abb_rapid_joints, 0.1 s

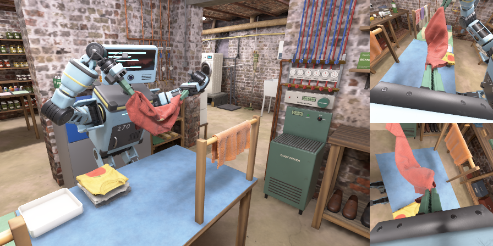R joints 140 43 -53 87 104 -104 -31, 504 -225 1307, 41 44 -80, 91 -16 38, 4. L joints 145 53 -88 102 143 -52 -41, 491 98 1233, 13 -89 -44, -99 -9 -11, 3. Torso joints 386. Base. Camera 1307 -733 1478, -65 69 -32, 73 69 1
T_ROB_R: MoveAbsJ [140.4,43.4,-53.3,87.3,103.7,-104.4,-31.0], vmax, fine, tool0;
T_ROB_R: g_MoveTo 3.8;
T_ROB_L: MoveAbsJ [144.8,52.5,-88.0,102.3,143.4,-52.3,-41.2], vmax, fine, tool0;
T_ROB_L: g_MoveTo 2.9;
Set_torso [385.5];
Set_base [0.0,0.0,0.0];

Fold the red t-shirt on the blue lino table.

T_ROB_R: MoveAbsJ [137.2,45.1,-51.8,88.8,107.0,-103.3,-33.1], vmax, fine, tool0;
T_ROB_R: g_MoveTo 0.0;
T_ROB_L: MoveAbsJ [146.4,49.6,-84.1,96.9,140.6,-61.4,-38.5], vmax, fine, tool0;
T_ROB_L: g_MoveTo 4.6;
Set_base [0.0,-0.2,0.0];
